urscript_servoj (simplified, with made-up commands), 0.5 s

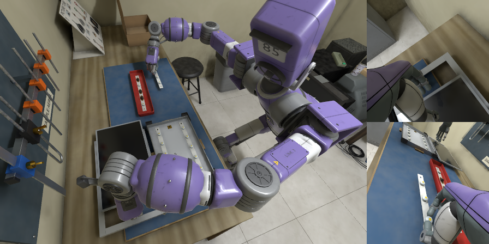R joints 123 90 -80 76 127 -82 -76, 457 -502 35, 0 2 -100, 50 87 2, 3, tips 18 33 106, 18 59 108, 6 45 67, -10 41 59. L joints 141 20 -97 48 94 -92 118, 710 140 72, 5 -55 -84, -3 -84 55, 44, tips 15 -17 124, 21 -76 125, 4 -76 125, -12 -77 121. Torso joints 178. Base. Camera 620 340 660, -24 -57 -78, -94 34 4
right: servoj([2.1406, 1.5729, -1.4021, 1.3254, 2.2085, -1.4234, -1.3332])
right: rq_move(246)
right: set_thumb([0.018, 0.033, 0.106])
right: set_index([0.018, 0.059, 0.108])
right: set_middle([0.006, 0.045, 0.067])
right: set_ring([-0.010, 0.041, 0.059])
left: servoj([2.4551, 0.3441, -1.6896, 0.8440, 1.6441, -1.6129, 2.0607])
left: rq_move(138)
left: set_thumb([0.015, -0.017, 0.124])
left: set_index([0.021, -0.076, 0.125])
left: set_middle([0.004, -0.076, 0.125])
left: set_ring([-0.012, -0.077, 0.121])
set_torso([0.178])
set_base([0.000, 0.000, 0.0000])

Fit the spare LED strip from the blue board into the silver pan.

right: servoj([2.1467, 1.5709, -1.3922, 1.3229, 2.2031, -1.4363, -1.3238])
right: rq_move(255)
right: set_thumb([0.018, 0.035, 0.105])
right: set_index([0.019, 0.056, 0.107])
right: set_ring([-0.010, 0.039, 0.059])
left: set_thumb([0.015, -0.017, 0.125])
left: set_ring([-0.012, -0.077, 0.122])
